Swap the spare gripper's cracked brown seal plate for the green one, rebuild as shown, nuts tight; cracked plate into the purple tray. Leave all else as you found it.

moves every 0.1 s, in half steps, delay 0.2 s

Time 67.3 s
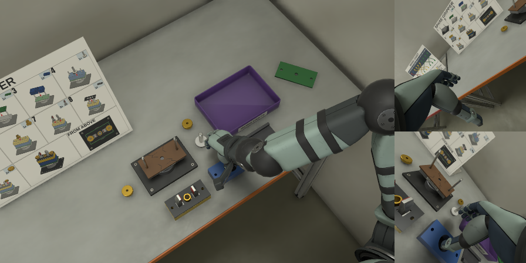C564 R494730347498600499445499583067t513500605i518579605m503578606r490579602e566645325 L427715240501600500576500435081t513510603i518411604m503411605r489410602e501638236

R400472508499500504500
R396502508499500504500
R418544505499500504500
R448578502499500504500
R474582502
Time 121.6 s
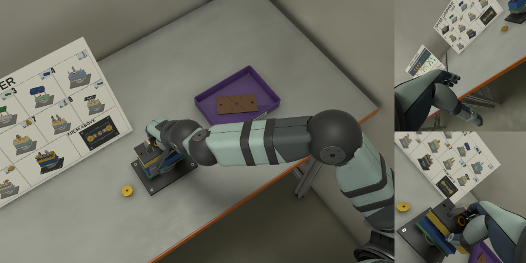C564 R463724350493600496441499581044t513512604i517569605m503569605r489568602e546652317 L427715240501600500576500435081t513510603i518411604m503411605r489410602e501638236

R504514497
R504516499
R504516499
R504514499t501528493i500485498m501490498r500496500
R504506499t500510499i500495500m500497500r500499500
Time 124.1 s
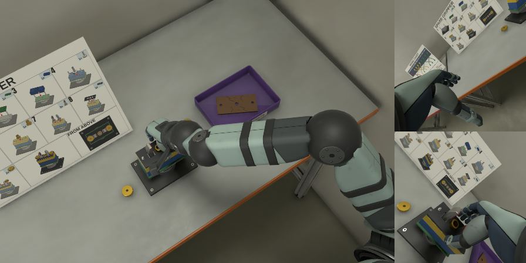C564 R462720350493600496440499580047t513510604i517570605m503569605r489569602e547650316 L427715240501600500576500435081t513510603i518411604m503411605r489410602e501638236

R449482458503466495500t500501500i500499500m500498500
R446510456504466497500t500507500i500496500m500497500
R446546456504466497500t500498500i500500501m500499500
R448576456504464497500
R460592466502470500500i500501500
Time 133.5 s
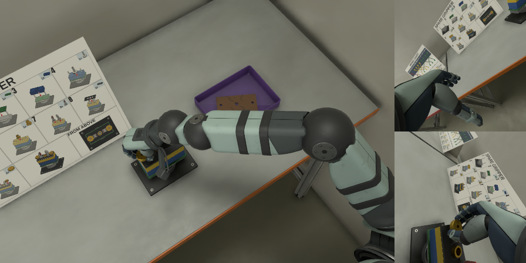C564 R452722343498600501405498530024t514521604i517556605m504557606r489552602e544654320 L427715240501600500576500435081t513510603i518411604m503411605r489410602e501638236

R504502499
R502506500
R502508500
R502506500
R504502499500504500500
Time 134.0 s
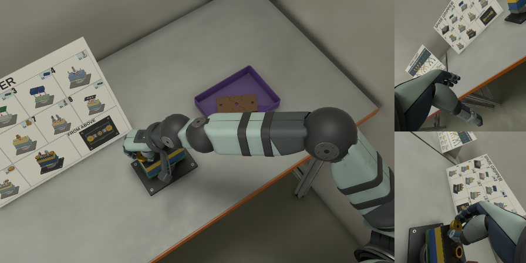C564 R452723343496600503405495530024t514521604i517557605m504557606r489552602e545654320 L427715240501600500576500435081t513510603i518411604m503411605r489410602e501638236

R504498499500510500500
R502500500500522500500
R502500502500534500500t500508498m500495498
R502498502502540500500t500507498i500497500m500496498
R502498502502540500500
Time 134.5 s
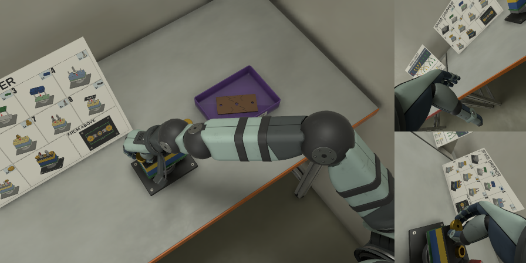C564 R452724343496600504410495544023t513521604i517557605m504558605r489552602e543654317 L427715240501600500576500435081t513510603i518411604m503411605r489410602e501638236

R502498500500526500500
hold
hold
hold
hold
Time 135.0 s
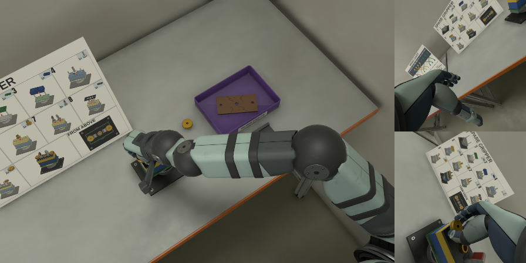C564 R452724343498600504421495561024t513521604i518556606m503558605r489552602e539655312 L426715240501600500576500435081t513510603i518411604m503411605r489410602e501638236

R504500501t500506499i500498499m500497499
Rt500502500i500499500m500499500
Rt500499500i500501500m500501500
Rr500501500
Rt500499500i500501500m500501500r500502500
Rt500499500i500501500m500501500r500502500
Rt500497500i500503500m500503500r500504500
Rt500496500i500503500
Rt500498500i500504500r500504500
Rm500501500r500506500
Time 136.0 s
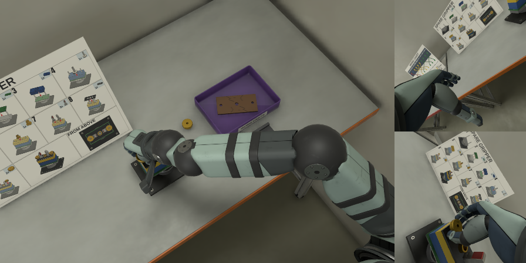C564 R452724343498600505420495560030t513518604i518560606m503561605r489555602e539655313 L427715240501600500576500435081t513510603i518411604m503411605r489410602e501638236

R501498496m500501500r500507500
R495498483496500499500t500497500i500503500m500504500r500508500
R489496469491500497500
R493498457
R503498457
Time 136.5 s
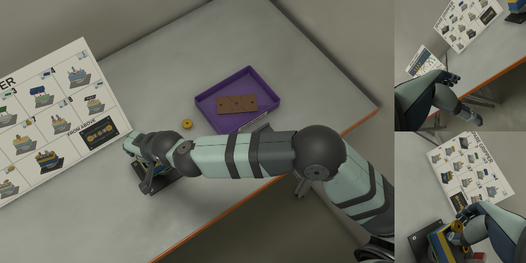C564 R451724341498600502420497560037t513515604i518564606m503564605r489565602e538655311 L427715240501600500576500435081t513510603i518411604m503411605r489410602e501638236

R523498494498500500500
R542498536r500496500
R554498560r499493499e534492545
R552500563r499489499
R525500543m499491499r500496499
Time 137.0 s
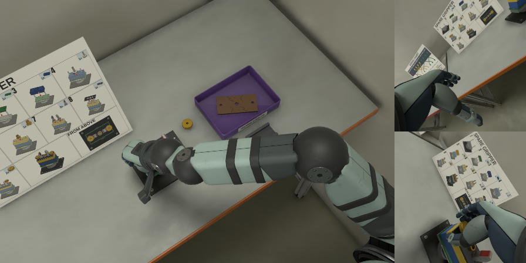C564 R453723339498600500420499559043t513513604i518565606m505573606r490572603e543652315 L426716240501600500576500435081t513510603i518411604m503411605r489410602e501638236

R487498510i498491499r500500501
R457500472i499498499m500499500r500502501
R451502445
R472500440
R501496453
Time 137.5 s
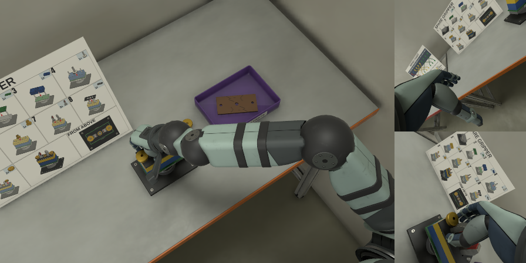C564 R452724342499600500420499560039t513513604i517565605m504565605r489566603e539655313 L427715240501600500576500435081t513510603i518411604m503411605r489410602e501638236

R528496496
R542498538500500500500r500497499
R552500563r499493499
R553502565r499489499
R527502542m498491499r500495500
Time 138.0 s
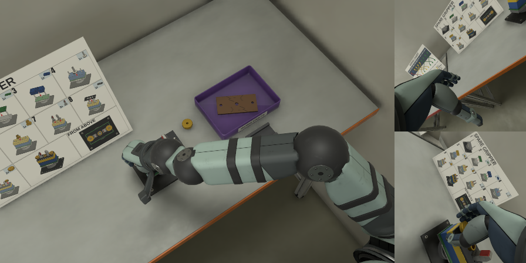C564 R453723339498600500419499559043t513513604i517565605m505572606r490572603e543652315 L426716240501600500576500435081t513510603i518411604m503411605r489410602e501638236

R488498512i499492500m499497499r500499500
R459500474i500498500r500502500
R451502445m500501500r500502500
R470500438
R501498453
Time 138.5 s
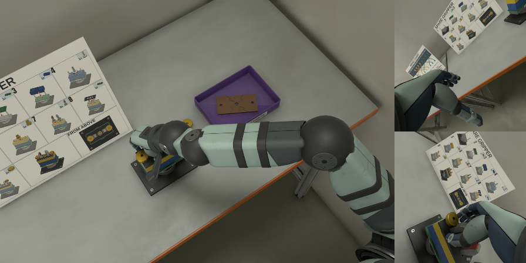C564 R453724342499600500420499560039t513513604i517565605m503565605r489566602e539656313 L427715240501600500576500435081t513510603i518411604m503411605r489410602e501638236

R528496496
R544498537
R553498565r499493500
R553500565r499489499
R527500542i499497500m499491499r500495500
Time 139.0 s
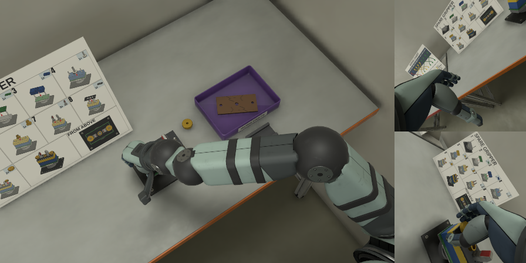C564 R453724339499600500419499559043t513513604i517565605m504573606r490573602e543652314 L426716240501600500576500435081t513510603i518411604m503411605r489410602e501638236

R488500512i499492500m500497500r499500500
R457500474i500498500r500502500
R451502447m500501500
R472500440
R500498451
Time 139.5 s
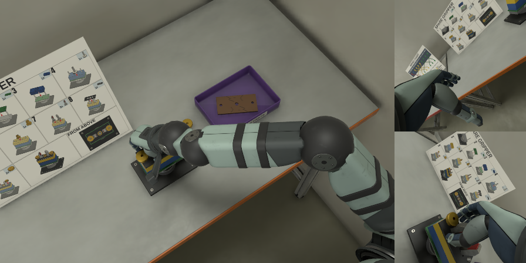C564 R452724342499600500420499560040t513513604i518565605m503565605r489566602e539655313 L427715240501600500576500435081t513510603i518411604m503411605r489410602e501638236

R528496496
R542498538
R553500565r499494500
R555500564r499489500
R525500541m499491499r499495500
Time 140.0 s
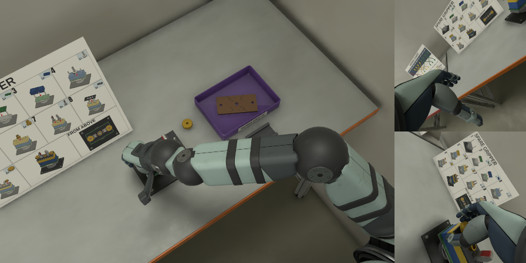C564 R453724339499600500419499559043t513513604i518565605m504573606r491573602e543652314 L426716240501600500576500435081t513510603i518411604m503411605r489410602e501638236

R488498512i498492500m500497500r499499500
R457500474r499501500
R451502447i500499500
R472500440r500501500
R500498451i500501500e496498485
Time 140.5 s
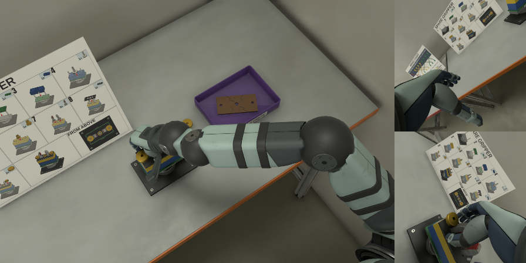C564 R452724342499600500420499560039t513513604i517565605m503565605r489565602e539655312 L427715240501600500576500435081t513510603i518411604m503411605r489410602e501638236

R528496496
R543498540
R553500565r499494499
R555500564r499489499
R527500540i499496500m499492499r500496500
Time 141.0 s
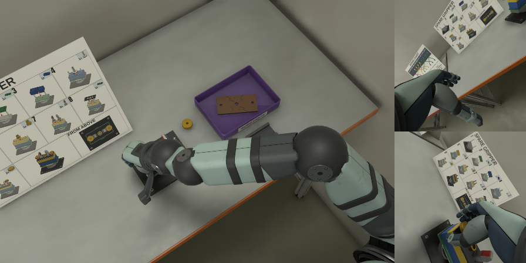C564 R453724339499600500419499559043t513513604i517566605m505572606r490572602e543653315 L426716240501600500576500435081t513510603i518411604m503411605r489410602e501638236

R485498510i499492500r500500501
R457500474m500499500r500501500
R451502447i500499500m500501500r500501500
R472500438i500501500m500501500
R500498451i500501500
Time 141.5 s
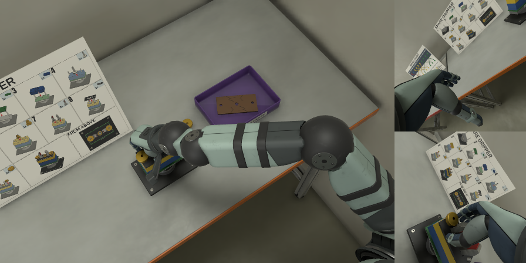C564 R452724342499600500420500560039t513513604i517565605m503565605r490565602e539656313 L427715240501600500576500435081t513510603i518411604m503411605r489410602e501638236

R528496496
R543498540
R553500565r499494499
R553500565r499489499
R525500541i499496500m499491499r499495500
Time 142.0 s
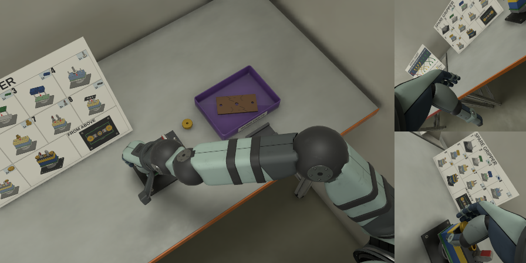C564 R453724339499600500419499559043t513513604i517566605m505572606r490572602e543653315 L426716240501600500576500435081t513510603i518411604m503411605r489410602e501638236

R488498514i499492500m500497500r499500500
R470500491i500498500
R473502480m500501500
R485500484
hold
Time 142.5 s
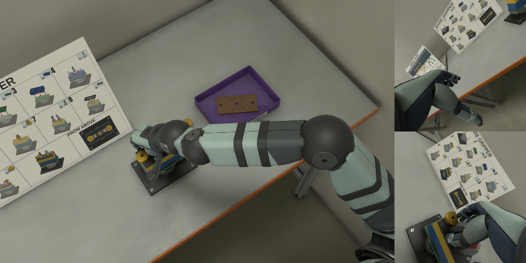C564 R454724345499600500420499560039t513513604i518565606m504565605r489566602e541655315 L427715240501600500576500435081t513510603i518411604m503411605r489410602e501638236

hold
hold
hold
hold
hold
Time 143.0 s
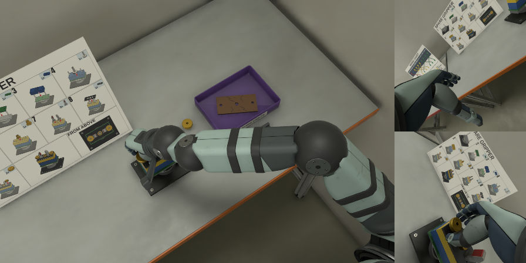C564 R453724343499600500420499560040t513513604i518565606m503566605r489566602e540655315 L427715240501600500576500435081t513510603i518411604m503411605r489410602e501638236

R491498481
R482498462
R489498453
R503498457
R523498494
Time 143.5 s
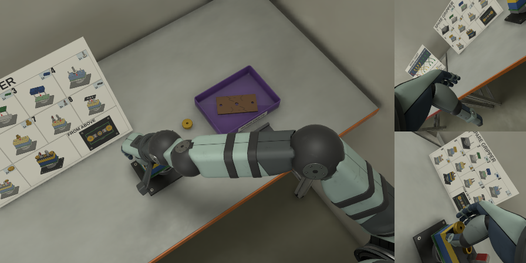C564 R450724338499600500420499560040t513513604i518565606m503566605r489566602e538656311 L427715240501600500576500435081t513510603i518411604m503411605r489410602e501638236

R540500534r501496500
R552500563
R554500562r499490500
R525500541m499492499
R488498512i498492499r500499500
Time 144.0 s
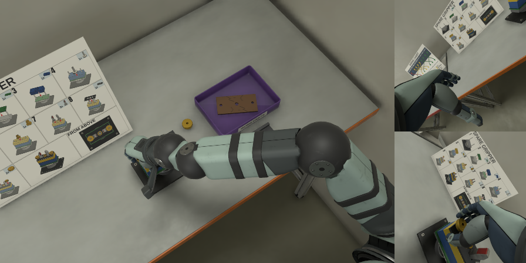C564 R455724342499600500420499559045t513513604i519572606m504571606r490567602e544652316 L426716240501600500576499435081t513510603i518411604m503411605r489410602e502638236

R459500474m500499500r500501500
R453502447i500499500r500502500
R472502440
R501498453i500501500
R526496496
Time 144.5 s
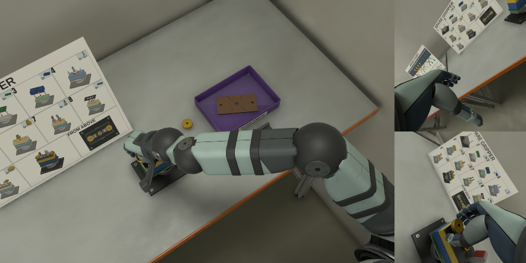C564 R450724338499600500420500560039t513513604i517565605m503565605r490566602e538656311 L426716240501600500576500435081t513510603i518411604m503411605r489410602e501638236

R542498538r500498500e526492534
R552498563r499494500
R553500565r499489499
R525500543i500497500m498491499r499495499
R487498510i499492500m499497499r499500500
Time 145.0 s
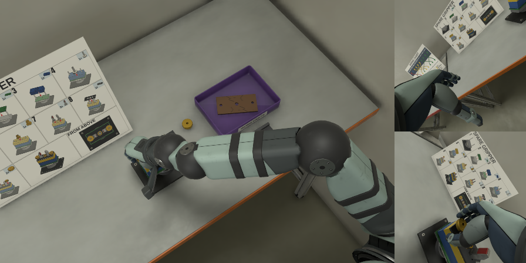C564 R455724342499600500420499559046t513513604i519572605m504571606r490567602e545652317 L426716240501600500576499435081t513510603i518411604m503411605r489410602e501638236

R459500474i500497500
R451502447i500499500m500501500
R472502438
R500498451i500501500
R528496496
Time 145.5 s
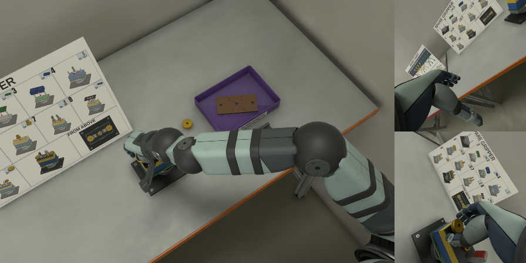C564 R450724338499600500420500560039t513513604i518565605m503565605r489566602e538656311 L426716240501600500576500435081t513510603i518411604m503411605r489410602e501638236

R543498540r501498500
R552500563
R553500565r499490499
R525498543m499491499r499495499
R487498510i498492500m500496500r499499500
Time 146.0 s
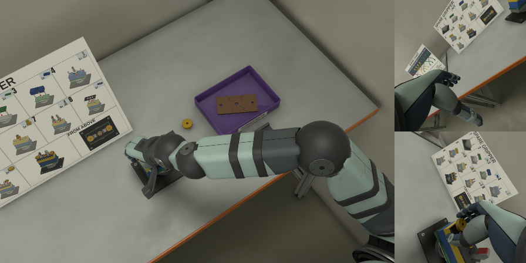C564 R455724342499600500420499559046t513513604i519572605m503571606r490568602e545652317 L426716240501600500576499435081t513510603i518411604m503411605r489410602e502638236

R459500472i500497500m500499500r500501500
R451502447i500499500m500501500
R472502440
R500498451
R525496494
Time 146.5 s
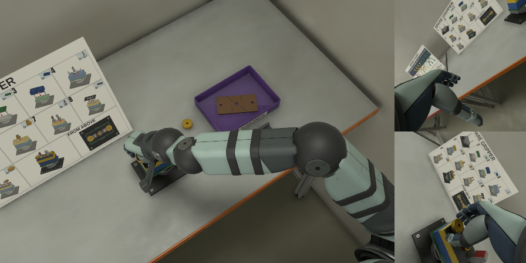C564 R450725338499600500420500560040t513513604i518565605m503565605r490566602e538656311 L426716240501600500576500435081t513510603i518411604m503411605r489410602e501638236

R543498540
R553498565r499495500
R553500565r498490500
R525500543m499491499r499495500
R488498512i498492500m500497500r500499500
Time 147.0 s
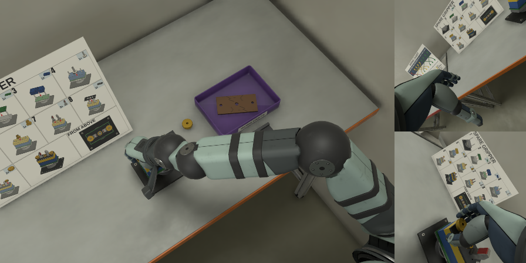C564 R455724342499600500420499559045t513513604i519572605m504571606r490567602e544652317 L426716240501600500576499435081t513510603i518411604m503411605r489410602e502638236

R459500472r500501500
R451502445i500499500
R472500438i501500500
R501498453
R526496496i500501500
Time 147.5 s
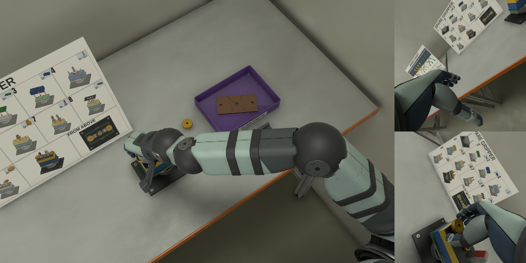C564 R450725338499600500420500560039t513513604i517565605m503565605r490566602e538656311 L426716240501600500576500435081t513510603i518411604m503411605r489410602e501638236

R543498540
R553500565r499495500e534492545
R553500566r499490499e531494544
R527500542m499491499r499494499e505506521
R490498514i498492500r499499500
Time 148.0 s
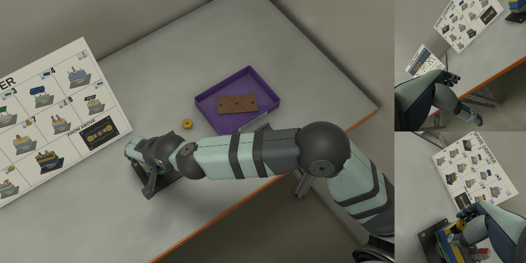C564 R455724341498600500419499559046t513513604i520571606m504572606r490568602e544652317 L426716240501600500576499435081t513510603i518411604m503411605r489410602e501638236

R459498474m500499500r499501500
R451500445i500499500m500501500
R470500438r500501500
R498498452
R528498496
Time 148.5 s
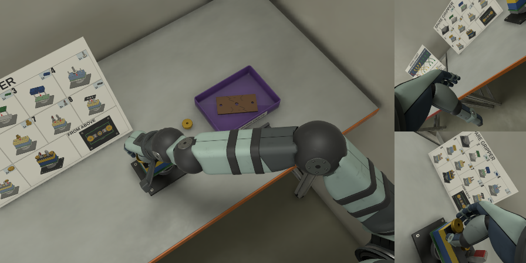C564 R450724338499600500420500560040t513513604i518565605m504565605r489566602e538656312 L426716240501600500576500435081t513510603i518411604m503411605r489410602e501638236

R542498538
R552500563r499495500
R553500566r499489500
R528500550m497492499r500491499
R495500521m499494499r500498500
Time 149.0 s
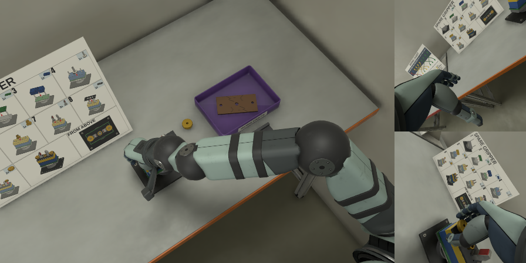C564 R455724341498600500419499559046t513513604i520569606m505573606r490569602e544652317 L426716240501600500576499435081t513510603i518411604m503411605r489410602e501638236

R472498492m499499500r500501500
R470500478
R485500484
R499498496r500501500
hold
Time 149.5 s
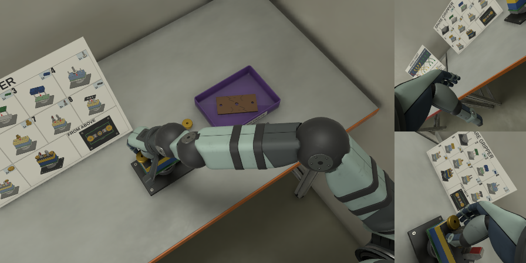C564 R452724343499600500420500560040t513513604i518565605m503565605r490565602e540656315 L426715240501600500576500435081t513510603i518411604m503411605r489410602e501638236

hold
hold
hold
R502484500
R504464501
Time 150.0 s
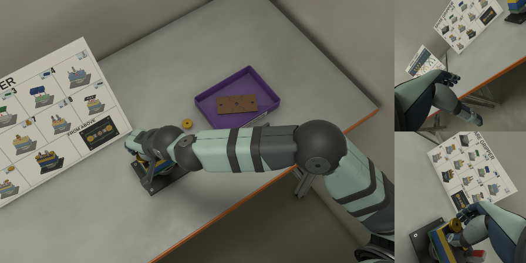C564 R452724343499600500420499560040t513513604i518565605m503566605r490566602e540656315 L427715240501600500576500435081t513510603i518411604m503411605r489410602e501638236

R510440511
R520428525
R539444553
R557472576
R562500587
